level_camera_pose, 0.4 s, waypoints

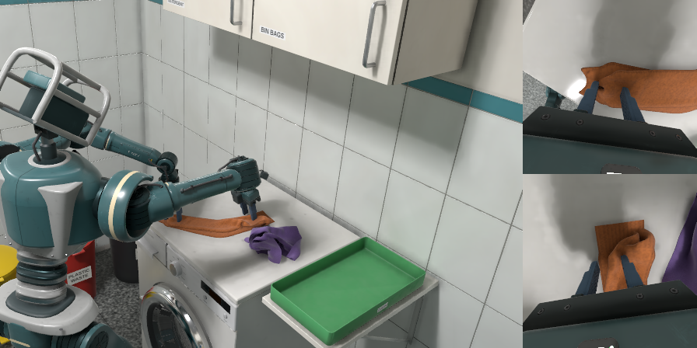R 21 983 1597, 22 97 13, 64 -4 -77, 40. L -246 986 1552, 8 100 -1, 95 -8 -30, 40. Base. Camera 1854, 3 46 89, 100 -6 0
R505746649522597513564496423040 L439746638508600499595492470040 B500500500

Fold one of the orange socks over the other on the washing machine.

L438747638507600498595492470040
